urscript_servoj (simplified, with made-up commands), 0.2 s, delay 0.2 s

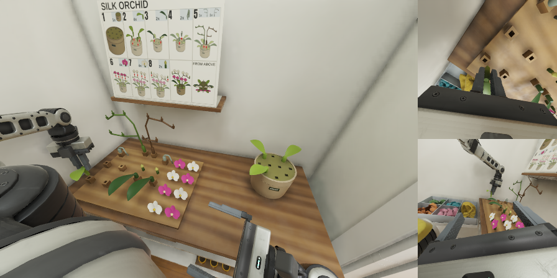R joints 31 31 -77 121 116 -24 79, 202 125 179, -24 97 2, 89 21 42, 110. L joints 83 112 -103 74 98 -79 11, 134 679 99, -9 -8 -99, 77 -63 -2, 14. Torso joints 481. Base. Head 35 36. Camera 111 51 520, 66 47 -59, 58 -82 0
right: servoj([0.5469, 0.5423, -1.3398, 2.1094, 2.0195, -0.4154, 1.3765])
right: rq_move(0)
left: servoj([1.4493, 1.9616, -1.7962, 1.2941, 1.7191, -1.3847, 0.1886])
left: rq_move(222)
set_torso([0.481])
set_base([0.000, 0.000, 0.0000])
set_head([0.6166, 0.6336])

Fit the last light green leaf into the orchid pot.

left: servoj([1.4481, 2.0108, -1.6496, 1.6263, 1.6577, -1.4981, 0.4888])
left: rq_move(254)
set_base([0.000, 0.000, -0.0004])
